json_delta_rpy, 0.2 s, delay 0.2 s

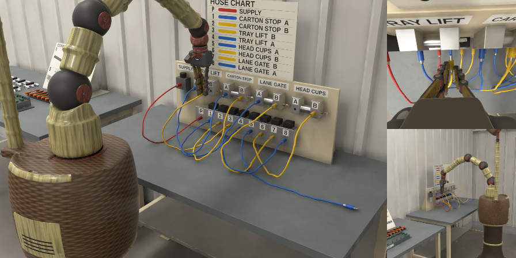R 729 -147 229, 9 -3 -100, -26 -97 0, 13. Base. Camera -959 -829 805, 85 37 -38, 39 -92 -2

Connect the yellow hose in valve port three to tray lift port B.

{"arm": {"position": {"x": 7.5, "y": -1.4, "z": 1.4}, "rotation": {"roll": 0.1, "pitch": -0.5, "yaw": 0.5}, "grip": 0.00}}
